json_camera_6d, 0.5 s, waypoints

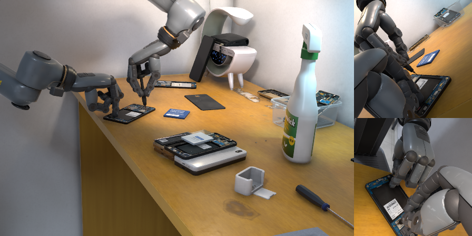R -85 -70 1164, -3 94 33, -100 -5 6, 0, tips 20 40 122, 24 54 124, 6 55 124, -14 43 56. L -156 -17 1146, 39 77 50, -79 56 -24, 0, tips 24 -44 81, 23 -41 121, 6 -44 75, -13 -40 67. Base. Camera 377, 4 -95 -32
{"right": {"position": [-0.085, -0.070, 1.164], "rotation": [-0.073, 0.325, -0.943, -0.997, -0.053, 0.060], "gripper": 0.000, "thumb": [0.020, 0.040, 0.122], "index": [0.024, 0.054, 0.124], "middle": [0.006, 0.055, 0.124], "ring": [-0.014, 0.043, 0.056]}, "left": {"position": [-0.156, -0.017, 1.146], "rotation": [0.467, 0.299, -0.832, -0.791, 0.562, -0.243], "gripper": 0.000, "thumb": [0.024, -0.044, 0.081], "index": [0.023, -0.041, 0.121], "middle": [0.006, -0.044, 0.075], "ring": [-0.013, -0.040, 0.067]}, "base": [0.000, 0.000, 0.000]}

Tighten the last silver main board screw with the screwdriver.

{"right": {"position": [-0.080, -0.067, 1.168], "rotation": [-0.906, 0.108, -0.409, -0.421, -0.306, 0.854], "gripper": 0.000, "thumb": [0.021, 0.062, 0.112], "index": [0.023, 0.042, 0.119], "middle": [0.006, 0.042, 0.117], "ring": [-0.014, 0.043, 0.056]}, "left": {"position": [-0.157, -0.011, 1.150], "rotation": [0.468, 0.306, -0.829, -0.795, 0.555, -0.244], "gripper": 0.000, "thumb": [0.023, -0.044, 0.080], "index": [0.023, -0.036, 0.118], "middle": [0.006, -0.044, 0.076], "ring": [-0.013, -0.040, 0.067]}, "base": [0.000, 0.000, 0.000]}
